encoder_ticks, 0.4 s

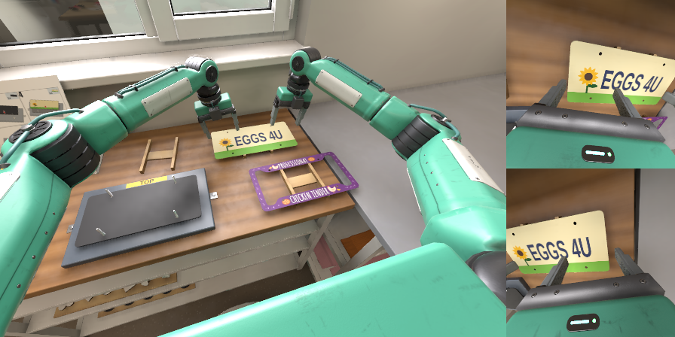R joints 73 42 -63 75 82 -96 32, 704 -313 74, 1 17 -99, -4 -98 -17, 92. L joints 87 1 -85 54 90 -85 50, 713 -80 75, -1 -17 -99, -4 -98 17, 92. Torso joints 513. Base. Head -16 48. Camera 132 -24 521, 64 -18 -75, -28 -96 0
2882,2526,1334,2904,2982,951,2416,92,3034,2062,1086,2666,3074,1085,2621,92,513,0,0,2048,1865,2595

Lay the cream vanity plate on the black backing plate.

2881,2526,1334,2905,2979,954,2416,92,3032,2062,1085,2668,3072,1088,2622,92,513,0,0,2048,1864,2595
